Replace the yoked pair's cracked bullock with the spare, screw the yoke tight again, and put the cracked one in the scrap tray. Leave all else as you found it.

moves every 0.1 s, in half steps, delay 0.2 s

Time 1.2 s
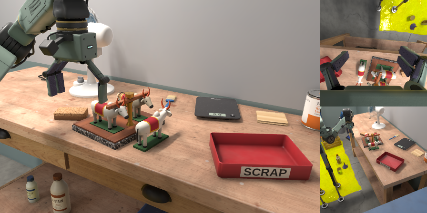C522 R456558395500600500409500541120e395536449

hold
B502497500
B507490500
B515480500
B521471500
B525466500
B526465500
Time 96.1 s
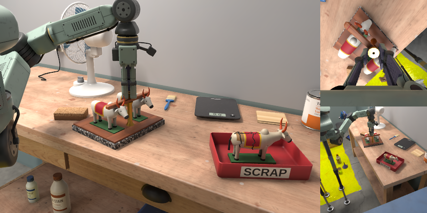C522 R478573454500600500491500400027e393544458

R500500497500616500500e498498499
R500500497500616500500e502502501
R500500497501612498500e500500500
R500500497501614498500e498498499
R500500497501614498500e497502500
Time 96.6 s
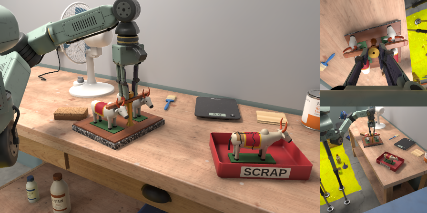C522 R478573454500600500411500455027e393544458

R500500497500614500500e498498499
R500500497500616500500e499502502
R500500497500614500500e497502500
R500500497500616500500e498500499
R500500497500610500500e499504502
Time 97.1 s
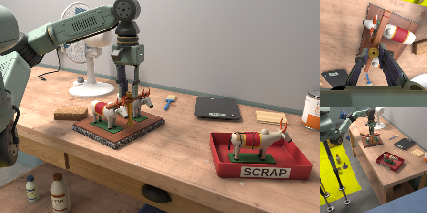C522 R478573454500600500415500553027e394544458

R500500497500596500500
R500500497498576499500
R500500497498542499500
hold
R500500497498502499500
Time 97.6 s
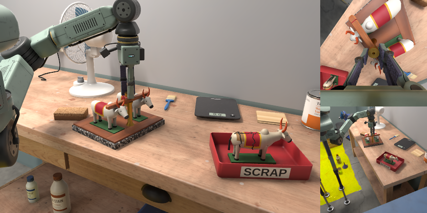C522 R478573454500600500473500596027e395548460

hold
R500500497500500500510
R500500497500496500500
R498498499498488499500
R499498502498464499500e487482491
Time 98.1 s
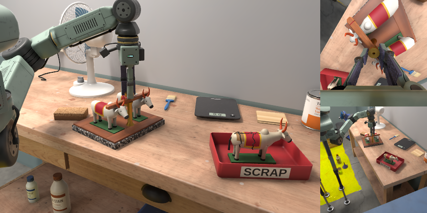C522 R478573454500600500474500597034e395548460

R499500502500438500500
R500500500500412500500
R500500500500394500500
R500500500498386499500e482448470
R500500500498384499500e486462478
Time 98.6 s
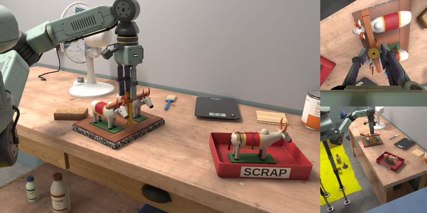C522 R478573454500600500424500565037e392540456

R500498500500384500500e495482489
R500500500499384502500e500498500
R500500500500386500500e502502501
R500500500500384500500e500502500
R500500500500382500500e500502500
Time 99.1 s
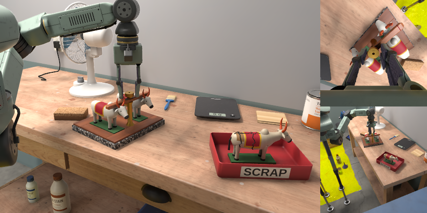C522 R478573454500600500405500468037e390535453

R500500500498384499500e500500500
R500500500498384499500e500500500
R500500500499386502500e500500500
R500500500499384502500e502500501
R500500500500384500500e500500500
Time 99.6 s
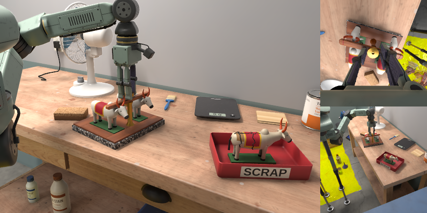C522 R478573454501600500481500402037e390535453

R500500500500384500500e500500500
R500500500500384500500e500500500
R500500500499382502500e500500500
R500500500499386502500e500500500
R500500500500386500500e500500500
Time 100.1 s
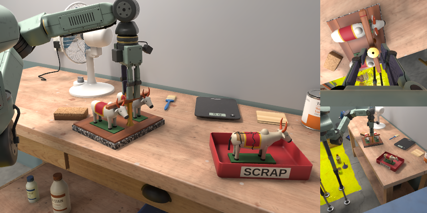C522 R478573454500600500576499434037e390535453

R500500500500384500500e498498499
R500500500500382500500e500500500
R500500500500386500500e500500500
R500500500500384500500e500500500
R500500500498388499500e499502502
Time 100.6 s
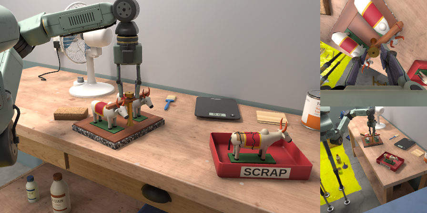C522 R478573454500600500595500531037e390535453

R500500500497404500500
R500500500499424502500e497480488
R500500500500456500500
R500500500
hold
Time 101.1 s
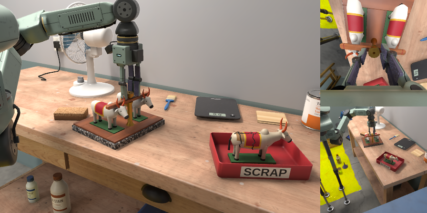C522 R478573454500600500548500588037e390532451

hold
R500500500500512500483
R500500500500528500500
R502500501500552500500
R500500500500572500500
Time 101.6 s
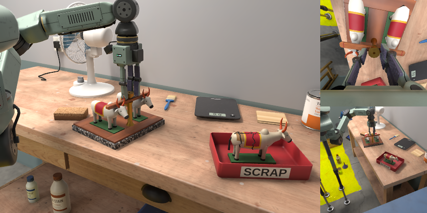C522 R478573454501600499555500584030e390534452

R500500500500594500500
R500500500501604498500e517550527
R501500498501612498492e513536519
R501500498501616498500e509522511
R501500498501616498500e502502501
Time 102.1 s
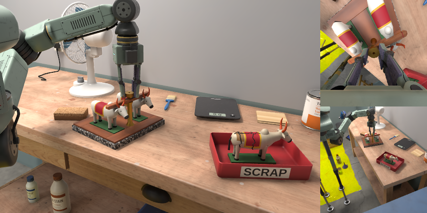C522 R478573454500600499598500518027e393543458

R501500498501614498500e500502500
R501500498501612498500e498498499
R501500498501616498500e498498499
R501500498500616500500e499502502
R501500498500614500500e498498499
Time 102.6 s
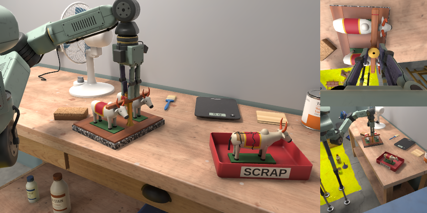C522 R478573454500600500566500425027e393544458

R501500498500612500500e502502501
R501500498500612500500e500500500
R501500498500614500500e498498499
R501500498501614498500e500502500
R501500498501614498500e498498499
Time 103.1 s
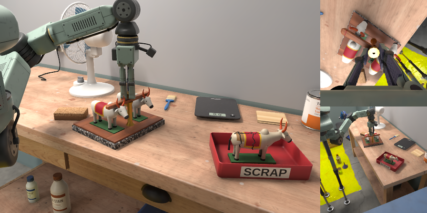C522 R478573454500600500471500404027e393544458

R500500497501614498500e500500500
R500500497501614498500e497500500
R500500497501612498500e498498499
R500500497501614498500e497502500
R500500497501614498500e498500499
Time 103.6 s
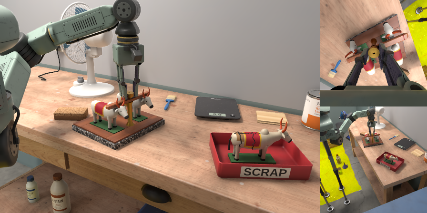C522 R478573454500600500403500475027e393544458

R500500497498614499500e497502500
R500500497498612499500e497502500
R500500497500612497500e496500499
R500500497500612497500e499504502
R498500499500598500500
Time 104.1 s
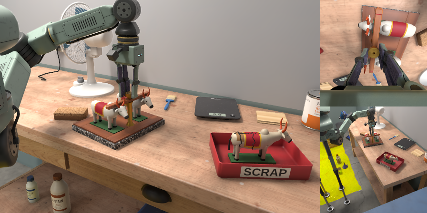C522 R478573454500600500427500568027e393544458

R498500499500574500500
R498500499500544500500
hold
hold
hold
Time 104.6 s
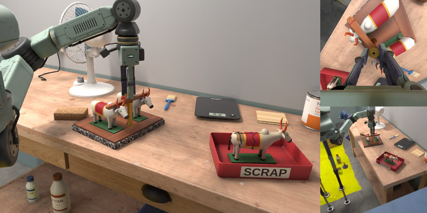C522 R478573454500600500475500597027e395548460

R500500500500496500510
R500500500500488500500
R500500500500464500500
R500500500500438500500
R500500500498412499500e481460479
R500500500498396499500
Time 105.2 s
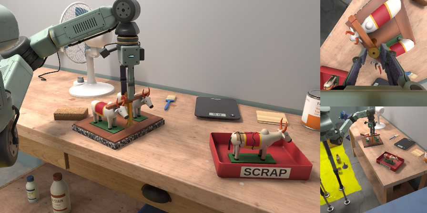C522 R478573454500600500458500591037e394545459

R498500499500386500500
R500500500499384502500e492472484
R500500500500386500500e496486492
R500500500498384499500e497496498
R500500500500384500500e497496498
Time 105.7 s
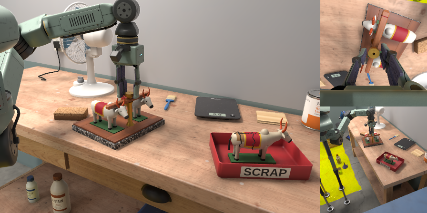C522 R478573454500600500402500518037e391536454

R500500500500384500500e500500500
R500500500500386500500e500500500
R500498500498384499500e500502500
R500498500497384500500e500500500
R500500500499382502500e500500500
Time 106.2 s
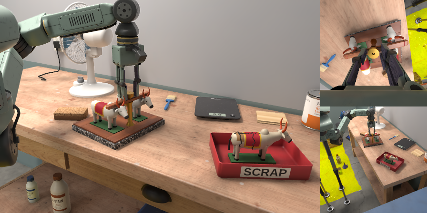C522 R478573454501600500434500425037e390535453

R500502500500384500500e500500500
R500500500500384500500e498500499
R500500500500384500500e500500500
R500500500499384502500e504508505
R500500500499382502500e502502501
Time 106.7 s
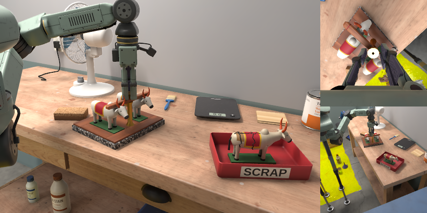C522 R478573454501600500531499405037e390535453

R500500500500384500500e498498499
R500500500500386500500e497496498
R500500500500384500500e498498499
R499500502499382502500e500500500
R500500500500384500500e500500500
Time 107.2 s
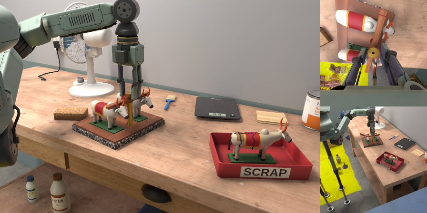C522 R478573454501600500598499480037e390535453

R500500500500384500500e500500500
R500500500500390500500e499502502
R500500500498406499500
R500500500498426499500e495480486
R500500500500456500500
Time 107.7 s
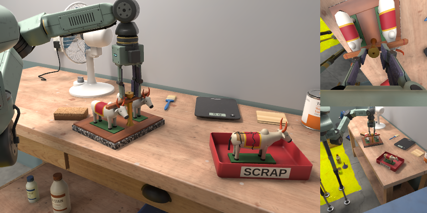C522 R478573454501600500569500572037e390534453

R500500500499482502500
hold
hold
R500500500501502498483
hold
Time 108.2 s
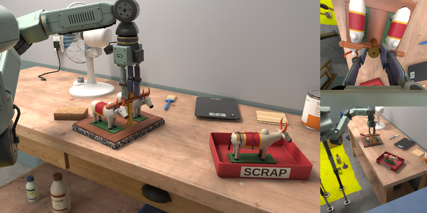C522 R478573454500600499547501588037e390532451

R498500499500500500500
hold
R500500497
hold
R500500497500500500492
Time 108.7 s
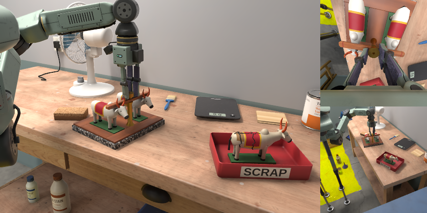C522 R478573454501600500547500588028e389532451

hold
R500500497500502500500
R500500497500512500500
R500500497500526500500
R500500497500550500500
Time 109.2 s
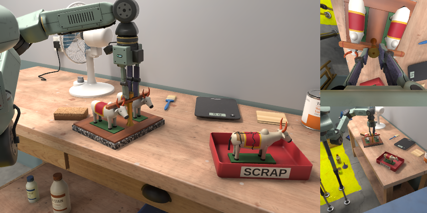C522 R478573454501600500548500588027e389533451

R500500497500572500500
R500500497500594500500e514546528
R500500497500604500500
R500500497500610500500
R500500497501610498500e507520510
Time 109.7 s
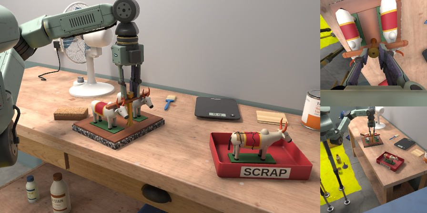C522 R478573454500600500588500547027e392541457

R500500497501612498500e500500500
R500500497501612498500e500500500
R501500498501612498500e498498499
R501500498500612500500e500500500
R501500498500610500500e500500500
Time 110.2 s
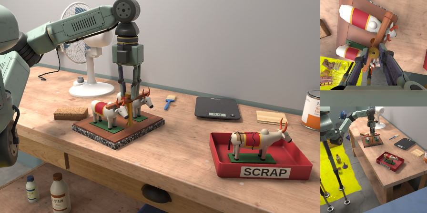C522 R478573454500600500588500453027e393544458

R501500498500610500500e502508504
R500500497500612500500e499504502
R500500497500612500500e498498499
R500500497500612500500e500502500
R500500497501610498500e498498499
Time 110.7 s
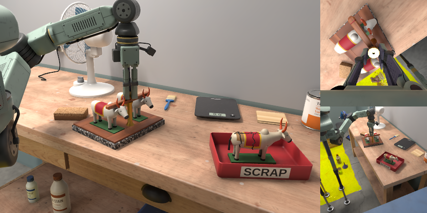C522 R478573454500600500510500401027e393544458

R500500497501608498500e500500500
R501500496500608500500e498496499
R501500496500600500500e502508504
R501500496500592500500e498498499
R500500497500576500500e498500499
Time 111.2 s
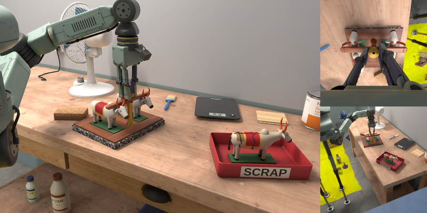C522 R478573454500600500424500435027e393544458

R500498497500562500500
R500498497498548499500e500500500
R500498497500536500500e493484492
R498498499500522500500
hold
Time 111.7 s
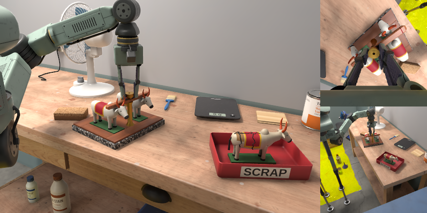C522 R478573454501600499401501484027e393543458

hold
hold
hold
R500498500500502500521
hold
hold
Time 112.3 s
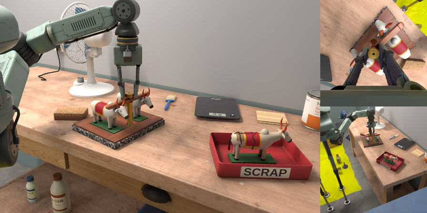C522 R478573454501600499401501490027e392543458

hold
hold
hold
R500494500
R500480500
